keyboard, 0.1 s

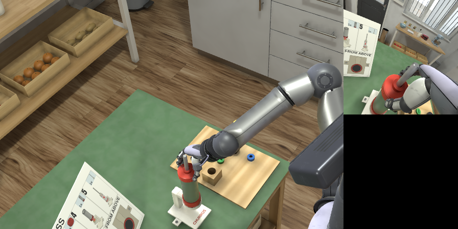R -87 1159 834, -27 94 -20, -58 1 81, 52, tips 12 8 104, 21 72 106, 5 72 105, -8 35 48. Base. Camera 1401, -9 73 67, 99 12 0

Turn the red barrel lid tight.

> a1 e12 x15 thumb 2 0 0 ring -1 1 -1
